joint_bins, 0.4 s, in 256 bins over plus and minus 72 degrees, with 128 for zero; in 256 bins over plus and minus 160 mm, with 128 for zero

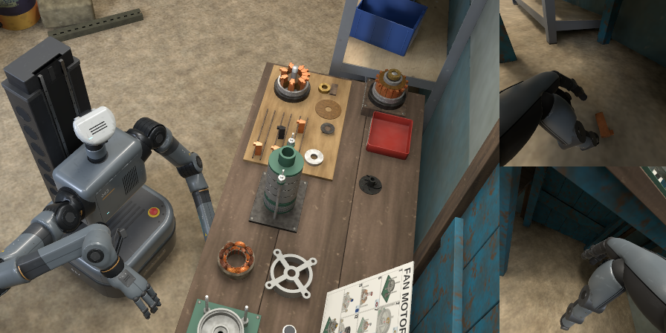R joints 39 101 0 128 97 -86 48, 478 -288 645, 0 0 -100, 100 0 0, 96, tips 17 -13 122, 29 106 123, 6 107 125, -18 107 121. L joints 13 29 -48 72 -22 -68 169, 580 297 60, 67 -4 -74, 5 -99 9, 40, tips 17 -8 123, 27 -85 125, 6 -44 75, -13 -40 67. Torso joints 50. Base. Camera 1036 -689 2143, -30 52 -80, 83 56 5

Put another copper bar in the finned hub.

127 128 129 128 128 128 128 255 128 128 128 128 128 128 128 128 128 128 128 128 130 121 132 118 124 133 127 106 128 128 128 128 128 128 128 128 128 128 128 128 129 128 128 128
